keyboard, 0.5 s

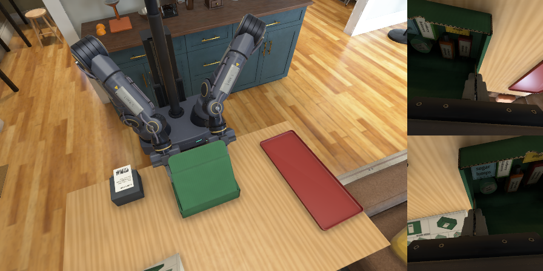R -165 753 388, 20 81 -55, 96 -4 28, 2. L 43 756 464, 20 81 -55, 91 5 41, 2. Base. Camera 901, -5 78 62, 100 6 0

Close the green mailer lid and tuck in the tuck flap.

R> a5 f23 w12 k11 q2 l3 x2 L> a3 f23 w12 k10 e1 l5 x2
